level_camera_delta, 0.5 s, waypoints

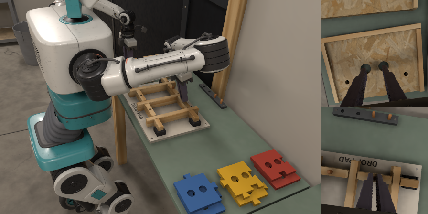R 136 645 929, 25 96 11, 40 0 -91, 8. L -135 674 1240, 0 100 0, 45 0 -89, 37. Base. Camera 707, 3 60 80, 100 -5 0

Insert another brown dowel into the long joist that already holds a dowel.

R499515499499500501492 L501500500500500500500 B500500500
